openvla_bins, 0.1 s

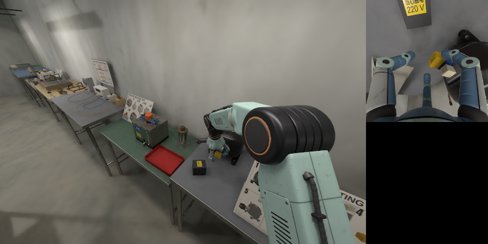R 189 185 732, 20 77 60, 59 -59 56, 64, tips 0 -36 147, 36 21 147, -36 21 147. Base. Camera 699, 0 -84 -55

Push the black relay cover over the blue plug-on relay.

119 119 124 130 148 133 161 128 127 128 128 128 128 128 128 128 128 128 128
